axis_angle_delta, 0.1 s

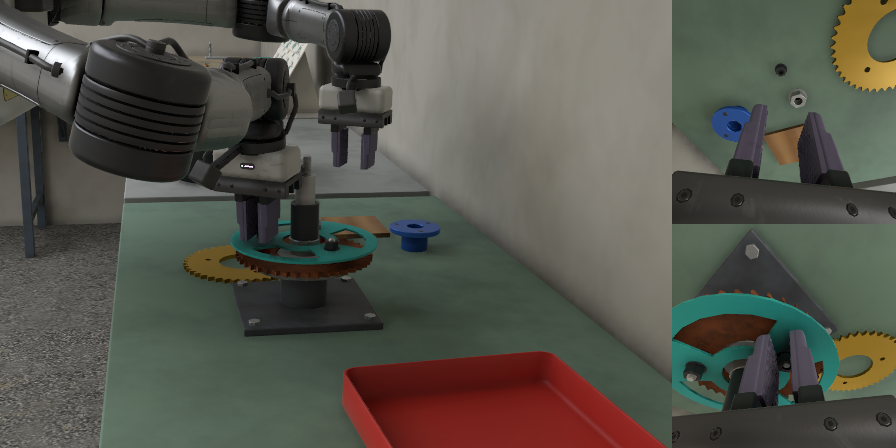R 401 -159 112, 3 7 -100, -92 40 0, 14. L 534 45 161, 0 0 -100, -92 38 0, 30. Base. Camera 419 -1238 418, 7 96 -27, 100 -6 3

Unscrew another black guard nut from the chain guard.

right position: 0.0 0.0 0.0; rotation: 0.02 0.02 1.00 1.1; gripper: 0.7
left position: 0.0 0.0 0.0
base: 0.0 0.0 0.0
